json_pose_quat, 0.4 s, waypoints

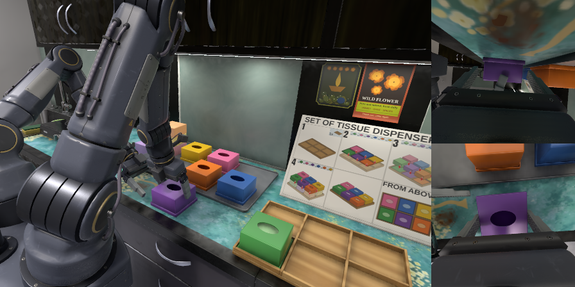R 389 -107 53, 30 0 -96, 1 -100 0, 100. L 387 -26 40, 1 -88 -47, 100 1 0, 110. Base. Camera -81 -565 462, 78 51 -36, 55 -83 3
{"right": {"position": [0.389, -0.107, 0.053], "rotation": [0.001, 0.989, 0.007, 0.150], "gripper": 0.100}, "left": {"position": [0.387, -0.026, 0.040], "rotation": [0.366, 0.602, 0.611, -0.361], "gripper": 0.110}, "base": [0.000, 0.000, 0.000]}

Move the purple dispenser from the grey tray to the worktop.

{"right": {"rotation": [0.002, 0.989, 0.006, 0.150], "gripper": 0.086}, "left": {"position": [0.386, -0.049, 0.033], "rotation": [0.367, 0.601, 0.611, -0.360]}}
